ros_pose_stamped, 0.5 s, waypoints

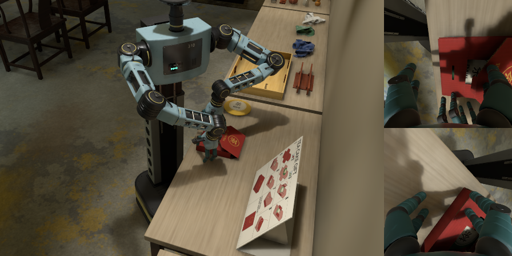R 341 4 38, -33 -3 -94, -94 14 32, 78, tips 19 -47 131, 19 47 131, -19 41 131, -19 -47 131. L 236 93 92, -14 -12 -98, 75 63 -19, 112, tips 19 76 126, 19 -66 131, -19 -66 131, -19 77 125. Base. Camera 1360 -660 1157, -67 39 -63, 48 87 2
right_pose: {position: {x: 0.3414, y: 0.0041, z: 0.0378}, orientation: {x: 0.647, y: -0.743, z: -0.099, w: 0.136}}
right_gripper: {position: 0.0779}
right_thumb: {thumb_x: 0.0186, thumb_y: -0.0472, thumb_z: 0.1308}
right_index: {index_x: 0.0186, index_y: 0.0469, index_z: 0.1308}
right_middle: {middle_x: -0.0186, middle_y: 0.0414, middle_z: 0.1309}
right_ring: {ring_x: -0.0186, ring_y: -0.0474, ring_z: 0.1311}
left_pose: {position: {x: 0.2359, y: 0.0926, z: 0.0918}, orientation: {x: -0.419, y: -0.903, z: 0.085, w: 0.039}}
left_gripper: {position: 0.1117}
left_thumb: {thumb_x: 0.0187, thumb_y: 0.0765, thumb_z: 0.1260}
left_index: {index_x: 0.0186, index_y: -0.0662, index_z: 0.1311}
left_middle: {middle_x: -0.0186, middle_y: -0.0658, middle_z: 0.1313}
left_ring: {ring_x: -0.0186, ring_y: 0.0774, ring_z: 0.1251}
base: {forward: 0.0000, left: 0.0000, turn_left: 0.000}

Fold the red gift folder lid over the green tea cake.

right_pose: {position: {x: 0.3398, y: 0.0013, z: 0.0334}, orientation: {x: 0.649, y: -0.743, z: -0.088, w: 0.135}}
right_gripper: {position: 0.0775}
right_thumb: {thumb_x: 0.0186, thumb_y: -0.0473, thumb_z: 0.1308}
right_middle: {middle_x: -0.0186, middle_y: 0.0401, middle_z: 0.1325}
right_ring: {ring_x: -0.0186, ring_y: -0.0472, ring_z: 0.1312}
left_pose: {position: {x: 0.2333, y: 0.0906, z: 0.0869}, orientation: {x: -0.422, y: -0.897, z: 0.117, w: 0.056}}
left_gripper: {position: 0.0981}
left_thumb: {thumb_x: 0.0177, thumb_y: 0.0476, thumb_z: 0.1366}
left_index: {index_x: 0.0186, index_y: -0.0662, index_z: 0.1306}
left_middle: {middle_x: -0.0186, middle_y: -0.0665, middle_z: 0.1305}
left_ring: {ring_x: -0.0186, ring_y: 0.0445, ring_z: 0.1371}
